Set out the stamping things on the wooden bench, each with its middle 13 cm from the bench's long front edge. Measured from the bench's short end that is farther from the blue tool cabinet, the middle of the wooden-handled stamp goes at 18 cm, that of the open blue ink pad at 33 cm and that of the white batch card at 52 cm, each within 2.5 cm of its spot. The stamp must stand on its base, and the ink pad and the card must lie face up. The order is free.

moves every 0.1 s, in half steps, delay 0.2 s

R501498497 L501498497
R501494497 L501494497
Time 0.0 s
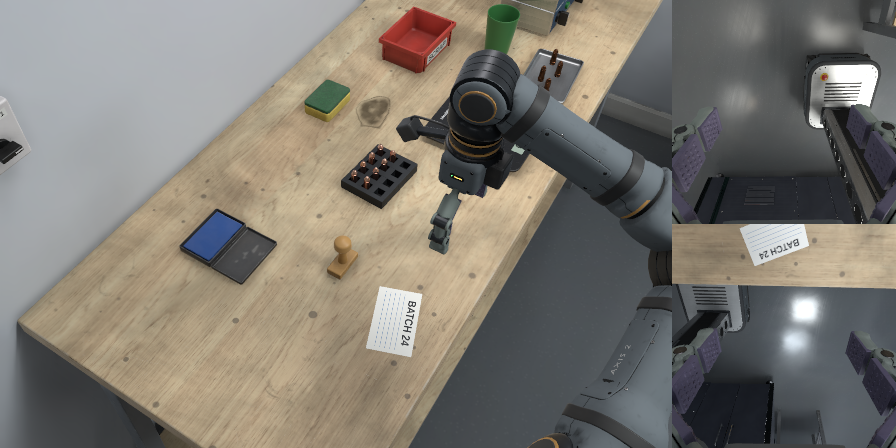C550 R539681399500600500554500584106e603661365 L415719240500600500554500584106e464636180

R502482499e500482500 L501482497e499482503
R503464498e499468503 L501466497e498464501
R503446498e500448500 L502448499e499448503
R502434496e498426489 L503434498e505440504
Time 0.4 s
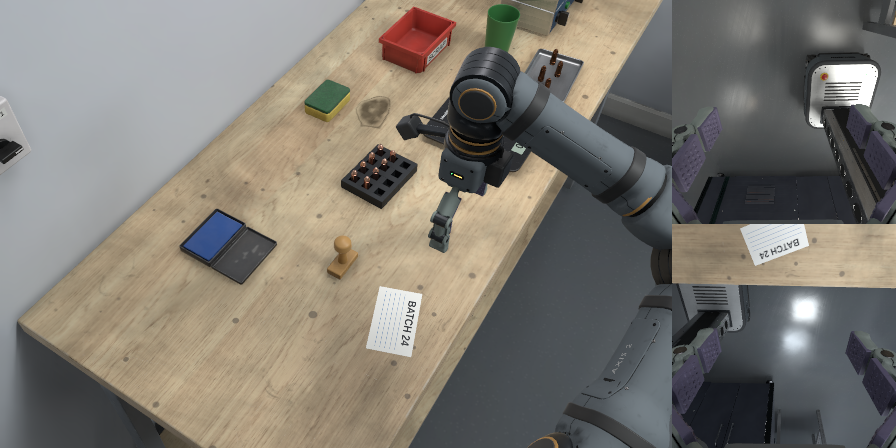C550 R539678399500600500554501584106e603658365 L414716240500600500554500584106e464634180

R501434497e499422487 L503434498e505440504
R501440497e499434494 L501440497e502444503
R501446497e500446500 L501446497e499446503
R502446499e500446500 L501446497e499446503
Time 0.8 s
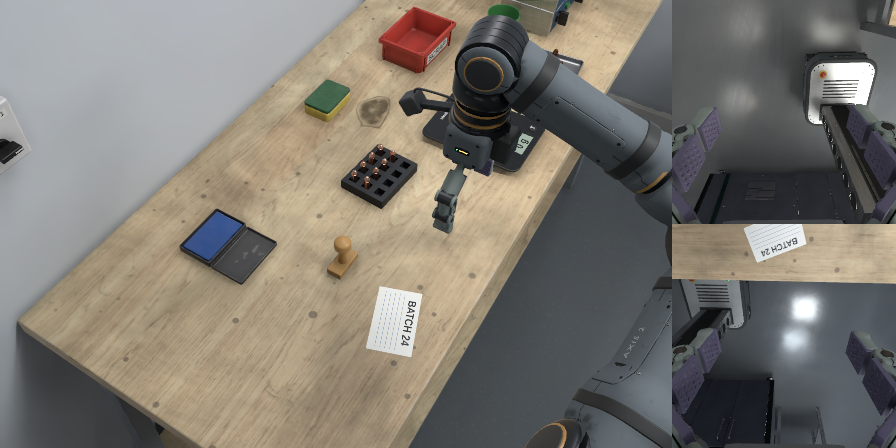C550 R539668399500600500554500584106e603646363 L415705240500600500554500584106e465624180

R502448499e500448500 L502448499e498448501
R501450497e499452503 L501450497e498450501
R502460496e499474514 L501460497e493454500
R502474496e500488512 L501476497e493470500
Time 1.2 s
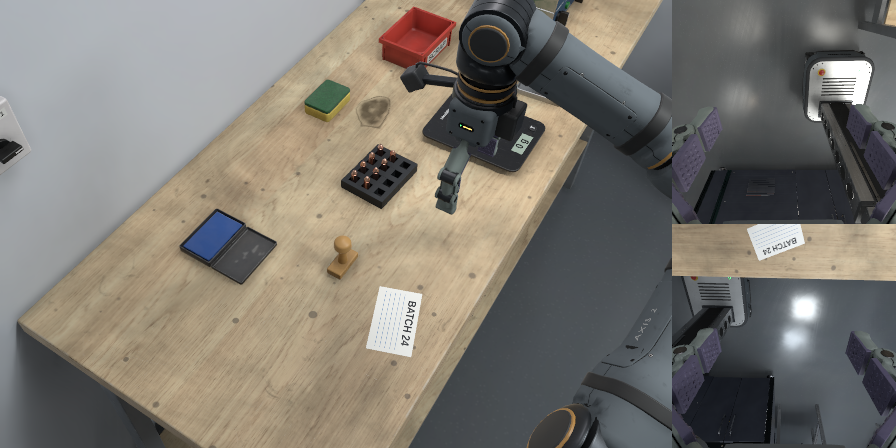C550 R539660399500600500554500584106e603639364 L415697240500600500554500584106e465617180

hold
hold
hold
hold
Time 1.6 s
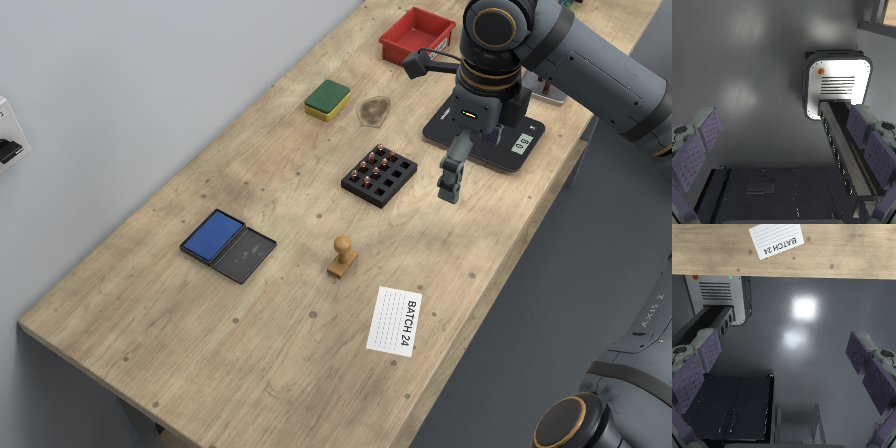C550 R539656399500600500554501584106e603636365 L414694240500600500554500584106e463611180

R502498496
R498506501
R488530511501500497500
R476566526500500496500
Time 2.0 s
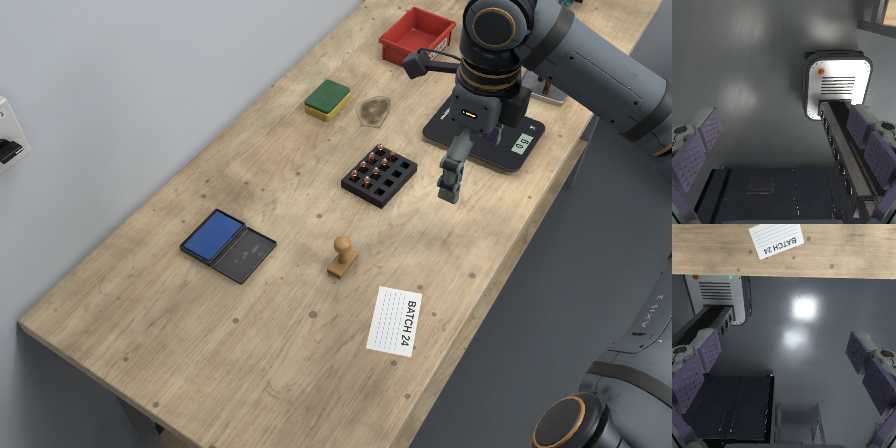C550 R539656399500600500554500584106e603636365 L415694240500600500554500584106e464611180

R461608536499498494500
R448648542499498494500
R440680537499498494500
R440704523e459632545
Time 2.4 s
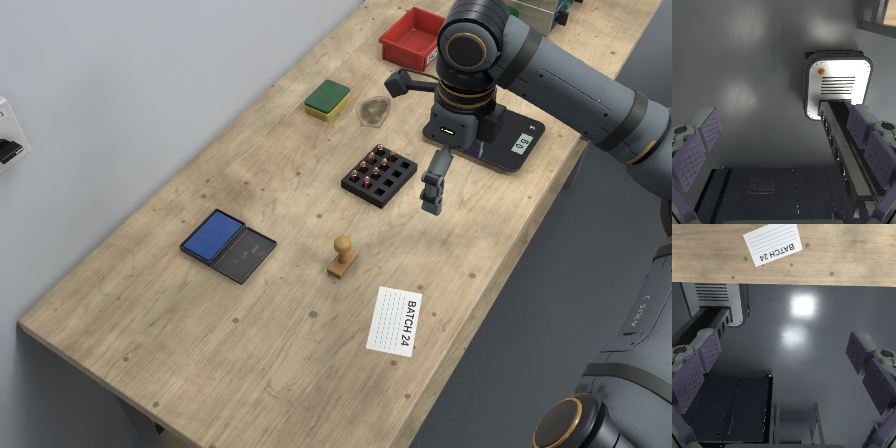C550 R533672405503600499554500584106e599645372 L414694240500600500554500584106e464611180

R446712506501500497500e462652531
R452706489e468658512
R461686476e477636497
R470654469
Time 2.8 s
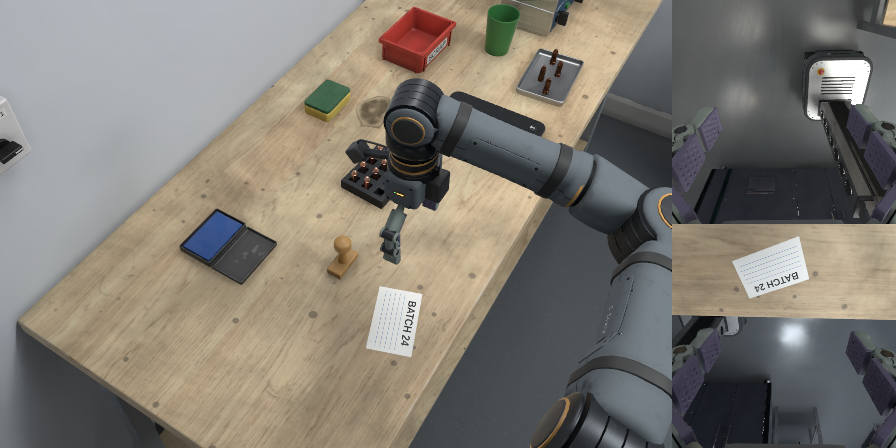C550 R523708408506600497553499585106e593668377 L414694240500600500554500584106e464611180

R479614468501500502500
R489572477
R496534486
R501510495501502502500
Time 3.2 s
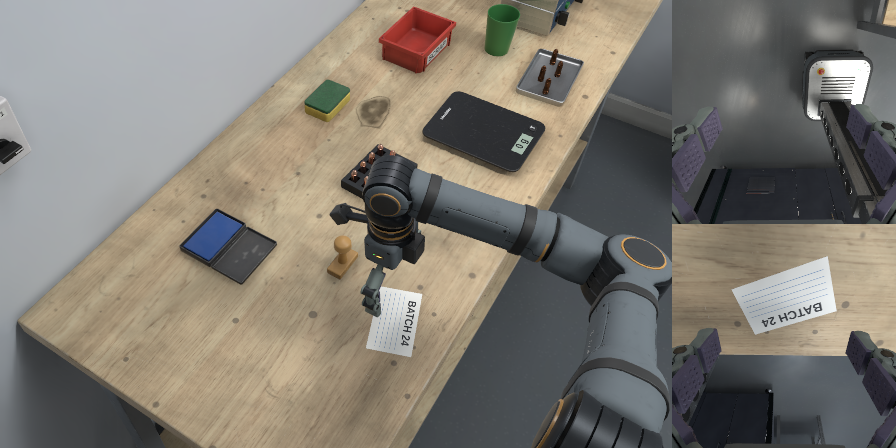C550 R519731403506600497554499584106e590685375 L415694240500600500554500584106e464611180

hold
hold
hold
hold
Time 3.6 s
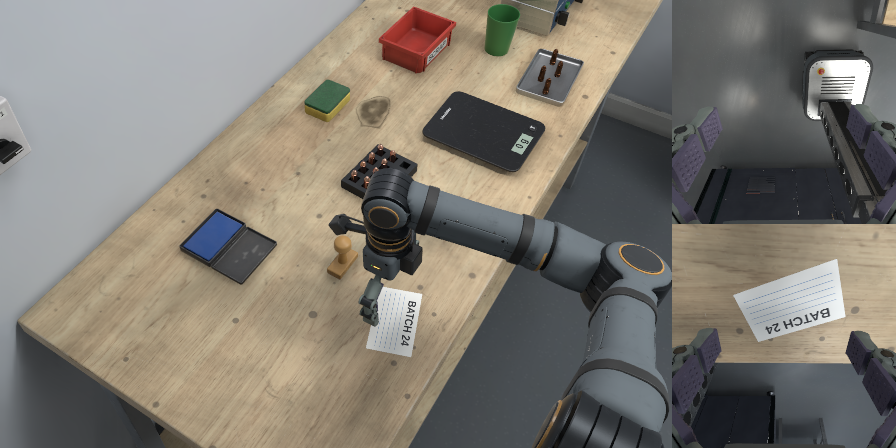C550 R519732403505600498554499584106e591685375 L415694240500600500554500584106e464611180

hold
hold
R502496496
R504494495
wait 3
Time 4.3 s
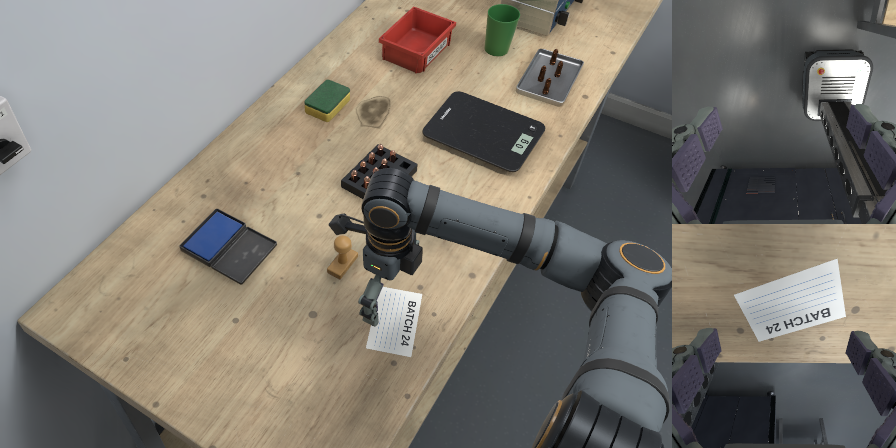C550 R519732403505600498554499584106e591683375 L414694240500600500554500584106e464611180

R503500498500500500460
R502506496499500498460
R503514494498500497460
R507524492
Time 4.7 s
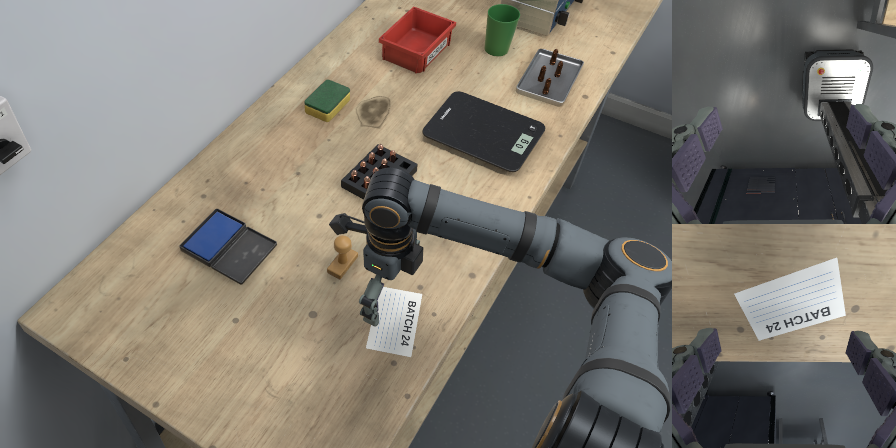C550 R519732403505600498554499584106e591684375 L414694240500600500554500584106e464611180

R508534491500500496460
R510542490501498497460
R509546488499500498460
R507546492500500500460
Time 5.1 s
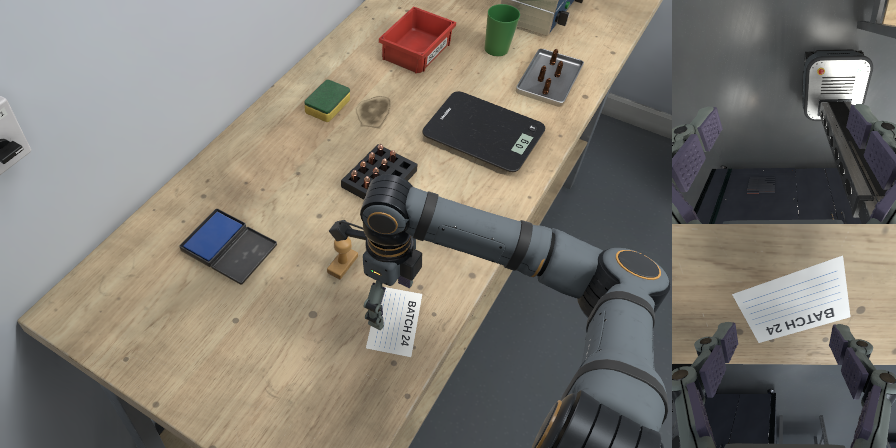C550 R519736402507600497554499584075e591688374 L414694240500600500554500584106e464611180

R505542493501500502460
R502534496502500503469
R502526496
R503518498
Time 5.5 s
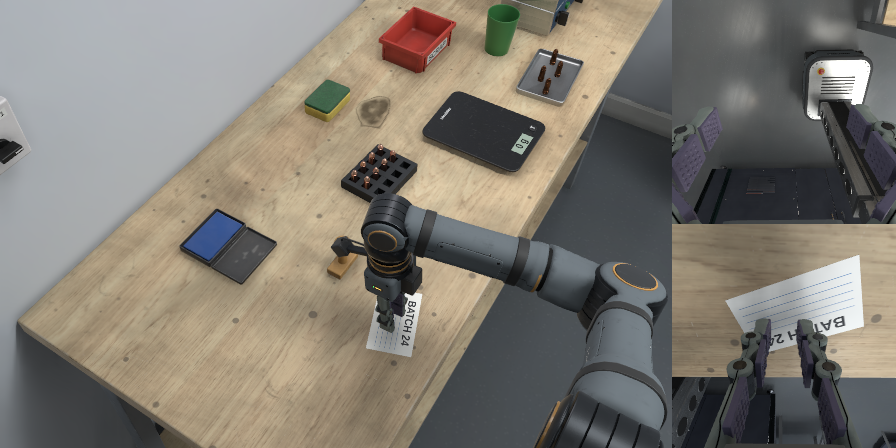C550 R520745401507600497554499584009e591692371 L414694240500600500554500584106e464611180

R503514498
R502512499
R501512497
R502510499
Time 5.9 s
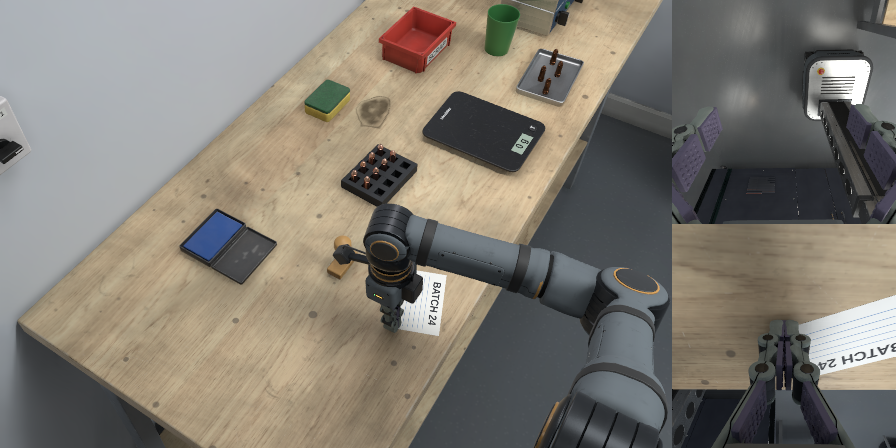C550 R520749401506600497554499584000e592694370 L414694240500600500554500584106e464611180

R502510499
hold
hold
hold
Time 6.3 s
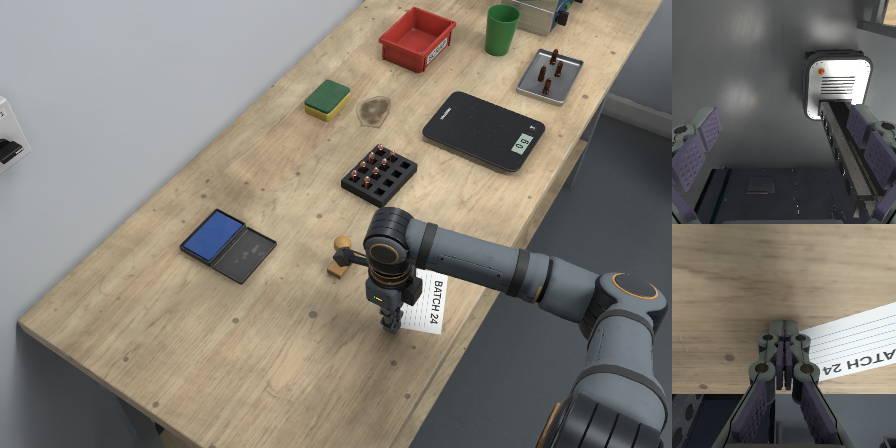C550 R520749400506600498554499584000e591695370 L415694239500600500554500584106e464611180

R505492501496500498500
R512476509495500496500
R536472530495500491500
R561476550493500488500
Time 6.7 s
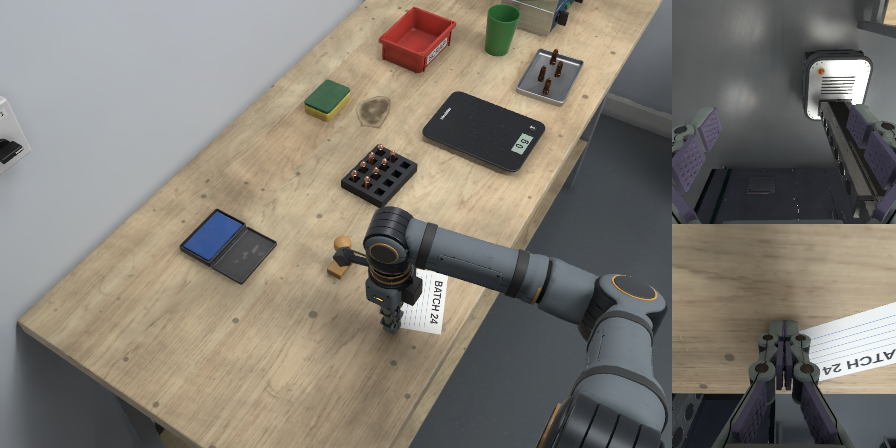C550 R521749401507600496554499584000e591695370 L414694240500600500554500584106e464611180

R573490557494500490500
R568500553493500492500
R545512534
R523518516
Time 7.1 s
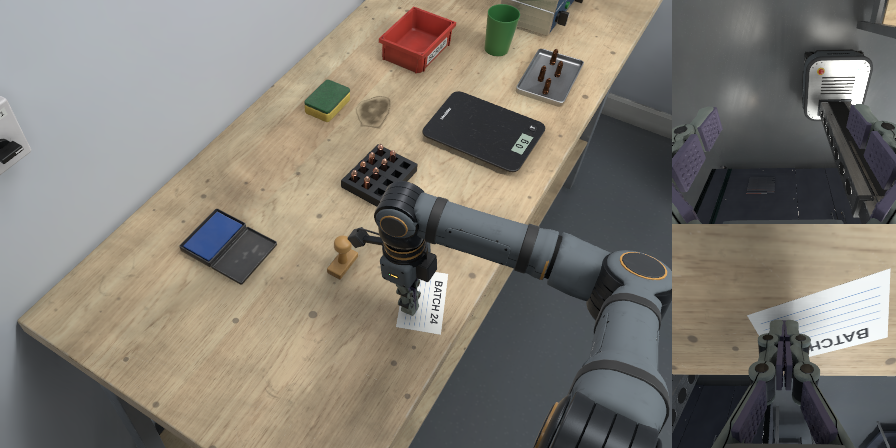C550 R531746410513599492554500584000e594684373 L415694240500600500554500584106e464611180

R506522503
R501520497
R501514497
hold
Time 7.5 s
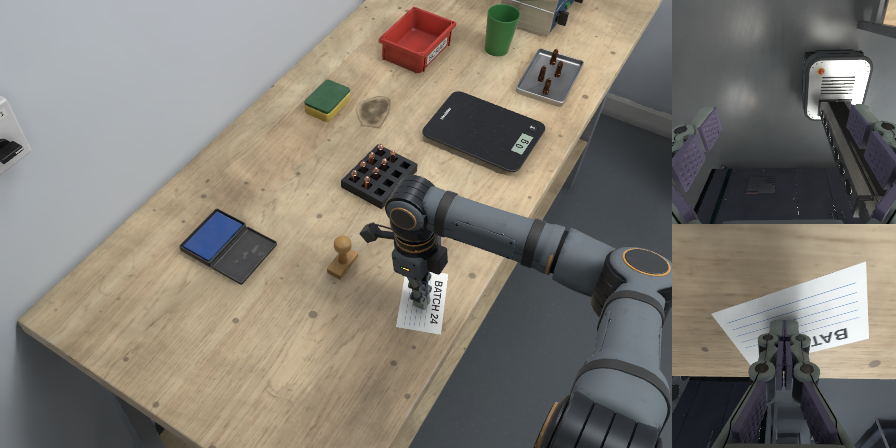C550 R533749412514599491554500584000e593686373 L415694240500600500554500584106e464611180

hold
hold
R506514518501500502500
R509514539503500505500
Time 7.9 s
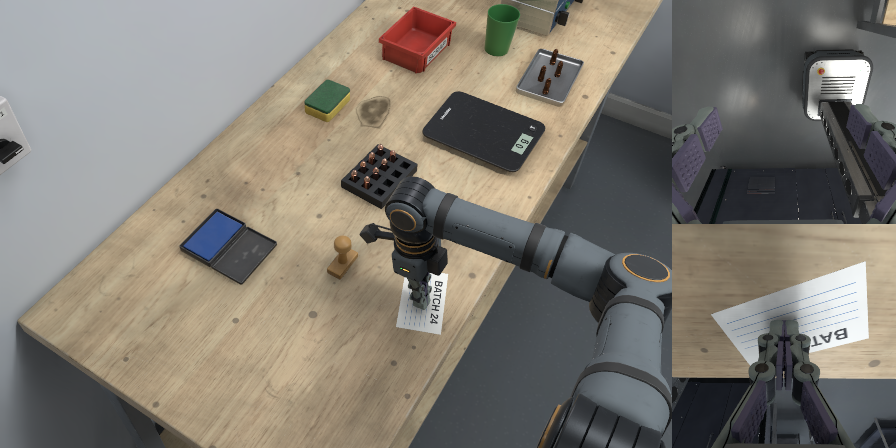C550 R533749412514599492554499584000e593687373 L415694239500600500554500584106e463611180

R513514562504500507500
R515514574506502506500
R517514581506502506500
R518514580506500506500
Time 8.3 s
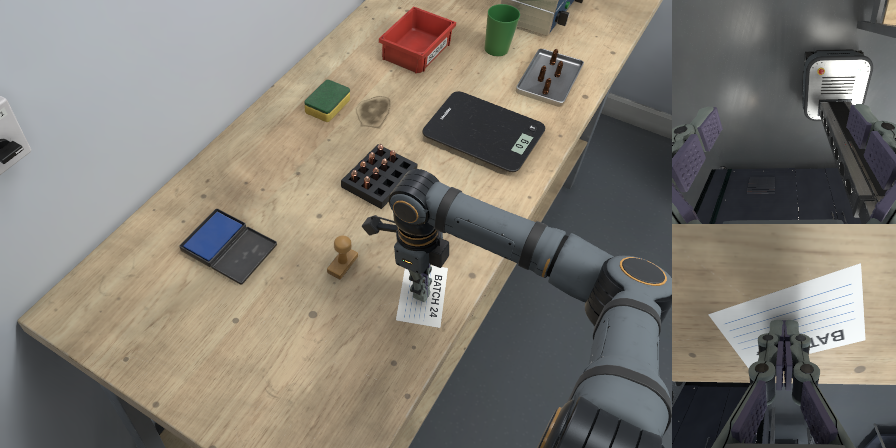C550 R534749418511599493554500584000e592688373 L414694238500600500554500584106e463611180

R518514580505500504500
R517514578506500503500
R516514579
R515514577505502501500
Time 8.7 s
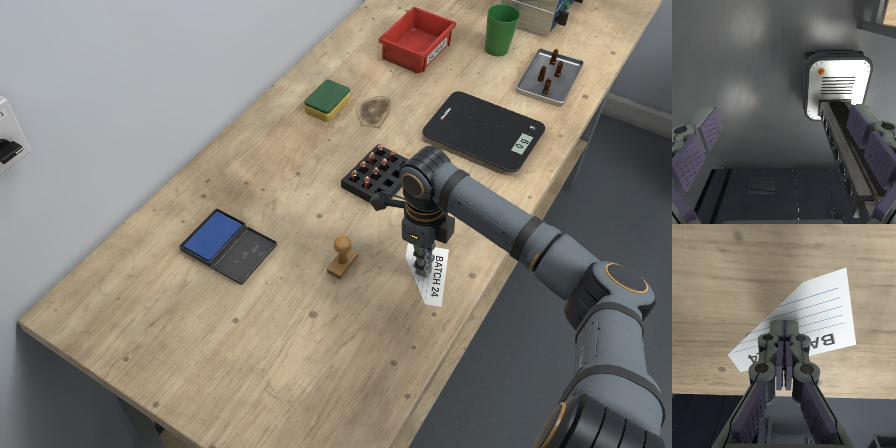C550 R536749432506600495554501584000e585694373 L414694239500600500554500584106e464611180

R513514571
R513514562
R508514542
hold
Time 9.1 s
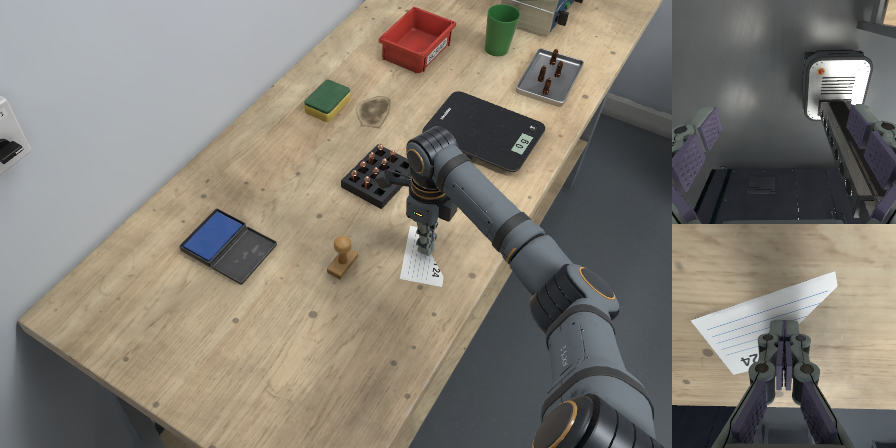C550 R538749444505600496554501584000e574696376 L414694239500600500554500584106e464611180

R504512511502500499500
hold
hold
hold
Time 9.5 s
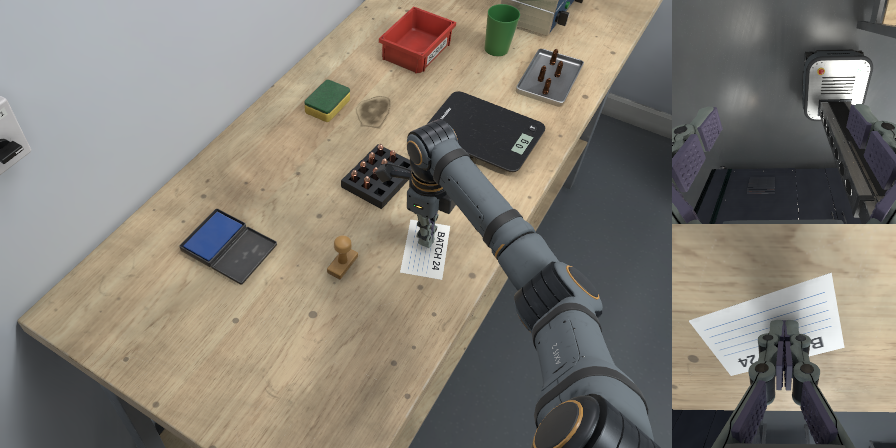C550 R539750446505600497554500584000e572696376 L414694239500600500554500584106e464611180

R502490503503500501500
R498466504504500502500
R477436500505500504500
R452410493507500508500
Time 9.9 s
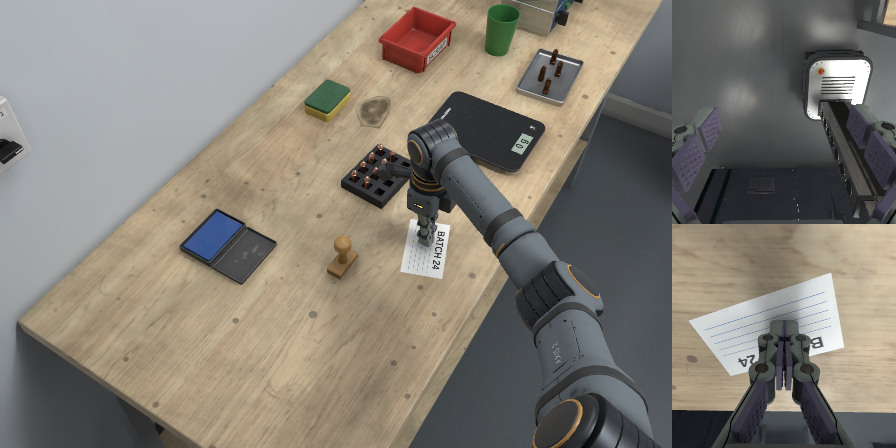C550 R538748447504600497554500584000e573696376 L414694240500600500554500584106e464611180

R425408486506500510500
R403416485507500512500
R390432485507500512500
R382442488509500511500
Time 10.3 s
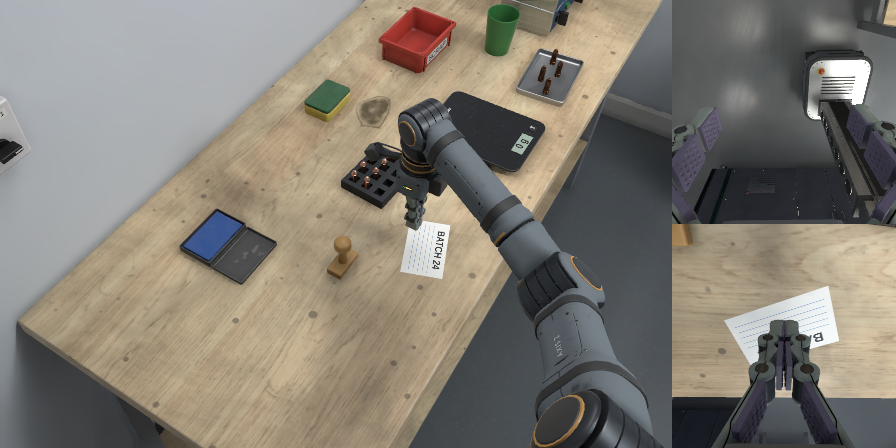C550 R528734446499600501554499584000e570694378 L415693240500600500554500584106e464611180

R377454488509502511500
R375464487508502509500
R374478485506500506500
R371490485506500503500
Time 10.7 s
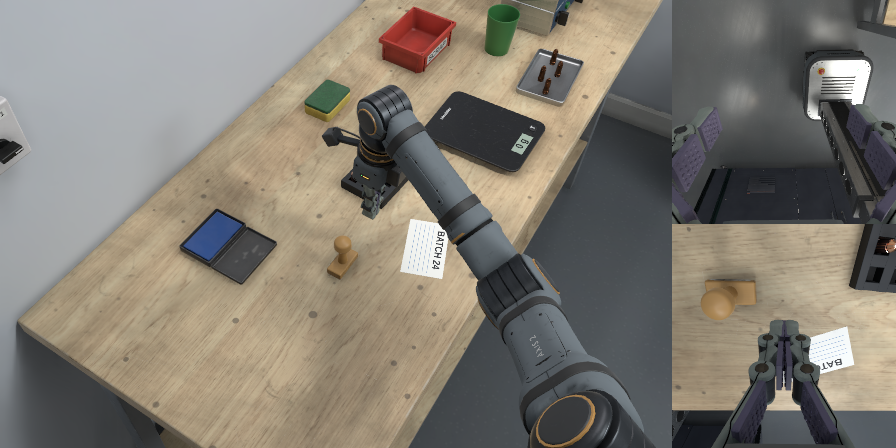C550 R507726444493600506554499584000e555695378 L414694240500600500554500584106e464611180

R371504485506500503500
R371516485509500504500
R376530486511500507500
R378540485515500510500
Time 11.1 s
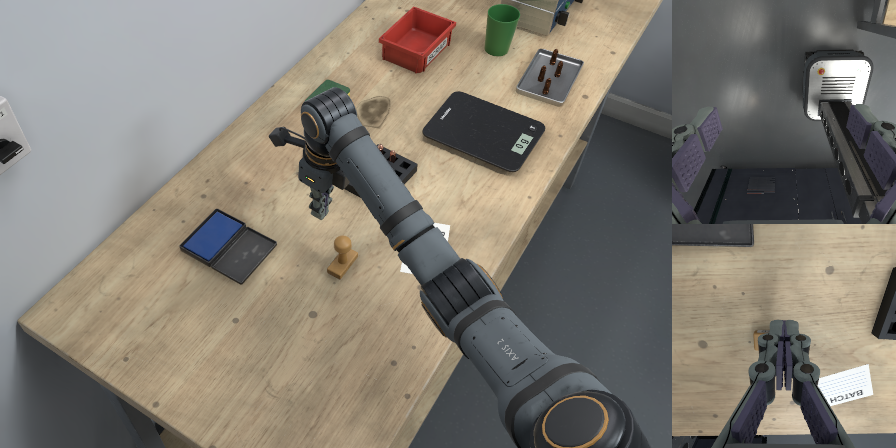C550 R484726442491599509554497584000e535693374 L414694240500600500554500584106e464611180

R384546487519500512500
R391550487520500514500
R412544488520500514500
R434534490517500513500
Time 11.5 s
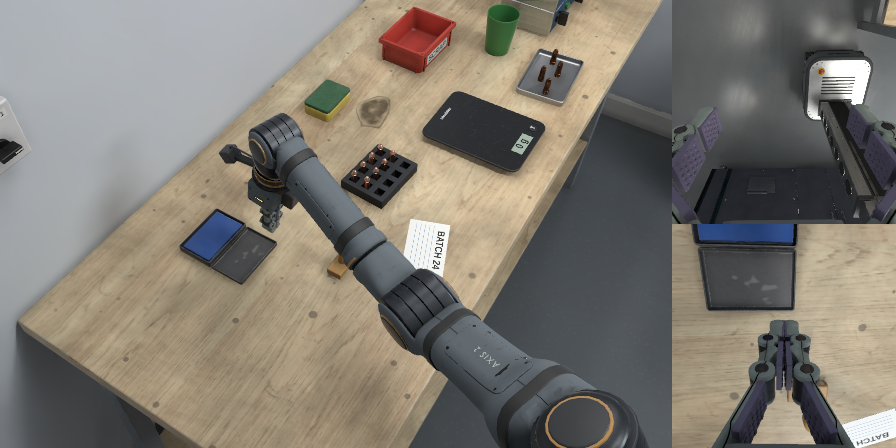C550 R464733440486597517555493583000e523693369 L414694240500600500554500584106e464611179

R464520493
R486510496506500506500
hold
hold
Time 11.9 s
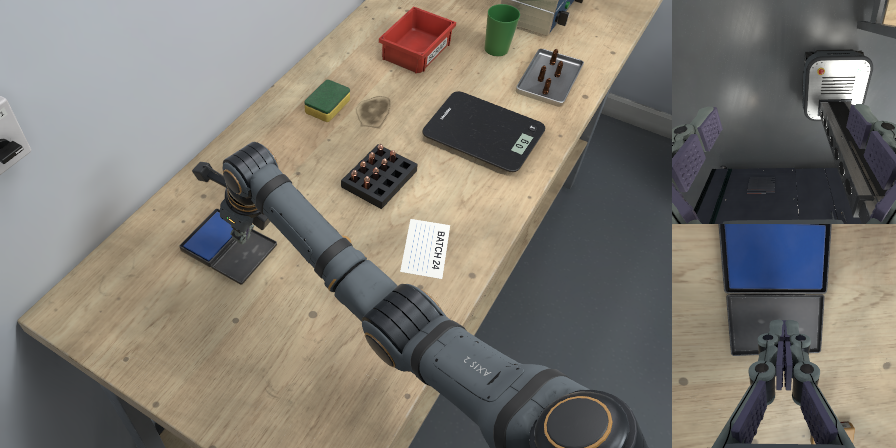C550 R455737439481595524555490583000e521695365 L414694240500600500554500584106e464611179

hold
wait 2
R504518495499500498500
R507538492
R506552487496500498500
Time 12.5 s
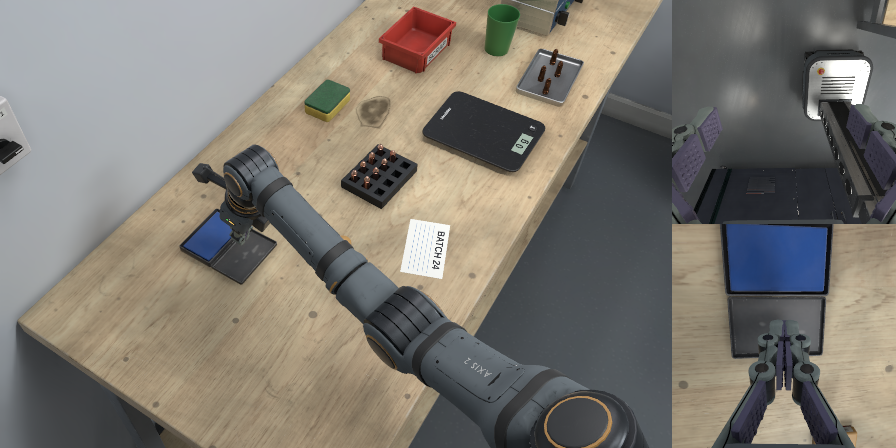C550 R455738439480595525555490583000e521696365 L414694240500600500554500584106e464611179

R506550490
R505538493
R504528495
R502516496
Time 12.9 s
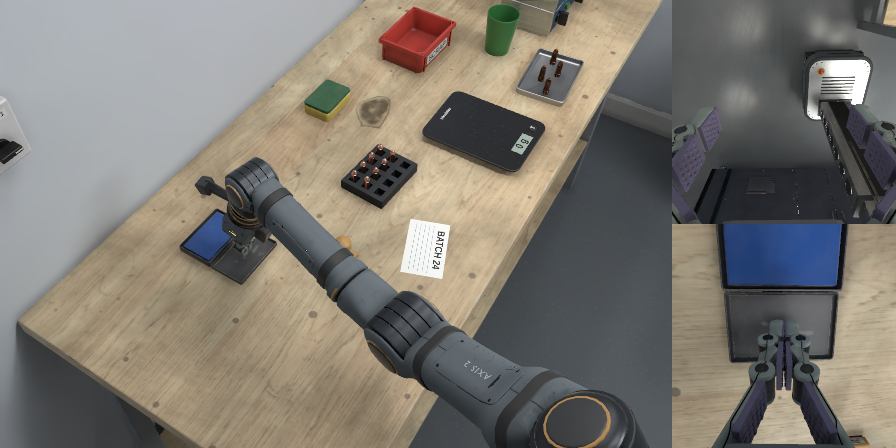C550 R455746437481596523555491583000e521698364 L414694240500600500554500584106e464611179

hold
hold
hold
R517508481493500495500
